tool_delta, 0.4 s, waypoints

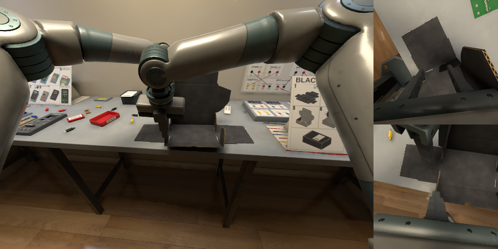R -81 280 381, -7 94 34, 100 8 -1, 0. L -95 282 505, 0 100 -5, 33 4 94, 69. Base. Head 0 32. Camera 364, 0 53 85, 100 0 0

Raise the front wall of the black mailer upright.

R528501509500504500500 L501499508503500500499 B500500500
